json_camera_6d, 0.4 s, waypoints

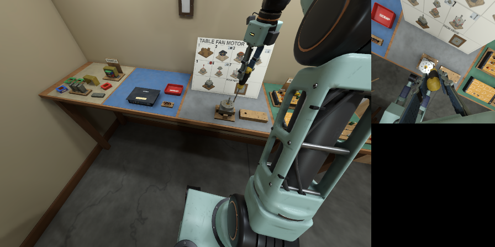R 257 -218 550, -2 61 79, 87 -38 31, 31. Base. Camera 523, 0 -63 -78
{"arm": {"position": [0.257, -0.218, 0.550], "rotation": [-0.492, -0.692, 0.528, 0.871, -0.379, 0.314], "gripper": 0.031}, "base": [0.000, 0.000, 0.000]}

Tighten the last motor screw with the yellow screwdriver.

{"arm": {"position": [0.257, -0.221, 0.546], "rotation": [-0.674, -0.586, 0.450, 0.738, -0.526, 0.422], "gripper": 0.000}, "base": [0.000, 0.000, 0.000]}
